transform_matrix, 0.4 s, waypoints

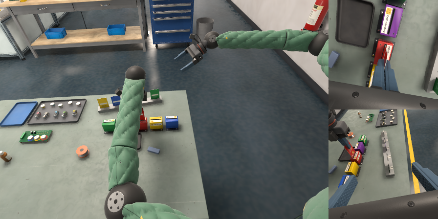R 906 -394 240, 53 67 -52, 79 -62 0, 110. L 934 -65 127, 6 6 -100, 64 -77 -1, 0. Camera 383 381 791, 47 -55 -69, -79 -61 -5
right matrix: 0.321 0.786 0.528 0.906 0.413 -0.618 0.668 -0.394 0.852 0.003 -0.523 0.240; gripper: 0.110
left matrix: 0.769 0.636 0.062 0.934 0.633 -0.772 0.061 -0.065 0.086 -0.008 -0.996 0.127; gripper: 0.000

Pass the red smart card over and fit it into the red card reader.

right matrix: 0.321 0.786 0.528 0.906 0.413 -0.618 0.669 -0.394 0.852 0.003 -0.523 0.241
left matrix: 0.769 0.636 0.062 0.934 0.633 -0.772 0.061 -0.065 0.087 -0.007 -0.996 0.111
